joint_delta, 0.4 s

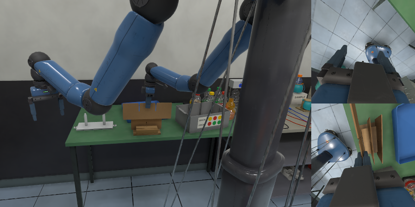R joints -9 28 72 4 -96 -53, 604 -113 191, 5 8 -100, 89 -46 1, 6. L joints 24 29 85 0 -114 -24, 551 423 276, 0 0 -100, 0 -100 0, 94. Torso joints 816. Base. Camera -356 512 636, 76 -54 -35, -57 -82 3

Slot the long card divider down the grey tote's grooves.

R560491629508373433494 L499499502500499501500 B500500500
